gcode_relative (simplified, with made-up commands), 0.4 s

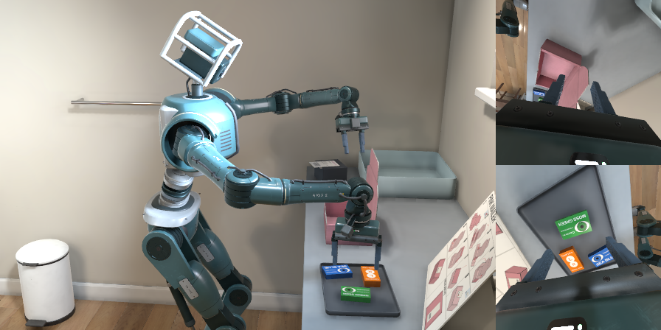R 533 -415 897, 2 4 -100, -99 16 -1, 99. L 570 206 1033, 13 -38 -92, 96 26 2, 50. Base. Camera 389 -1756 1599, -10 95 -31, 99 11 0

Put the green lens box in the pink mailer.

T1 G91 G1 X2.4 Y-10.4 Z-26.2 A-0.8 B0.5 C3.2 S99.1
T2 G91 G1 X34.9 Y-25.8 Z-1.9 A1.0 B1.1 C-10.3 S49.7
